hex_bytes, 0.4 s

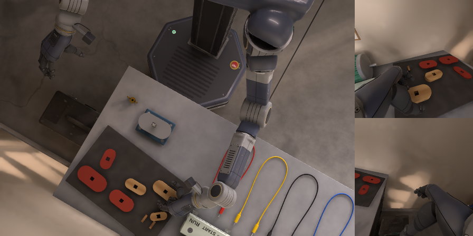R -346 1201 289, 7 96 -27, -80 -11 -59, 96, tips 15 -12 123, 21 106 124, 4 106 125, -13 107 122, -28 104 102. L -43 1394 -119, -48 80 36, 60 0 80, 44, tips 15 -6 125, 15 -87 126, 6 -44 75, -10 -40 66, -21 -39 59. Base. Camera 1440, 0 99 10, 100 0 0

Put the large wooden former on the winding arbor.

8008008008008008000008008008008008008008008008008008008008008008007A87F98958008008009CF8007EE80080082E800800800800800800800800800800800800800
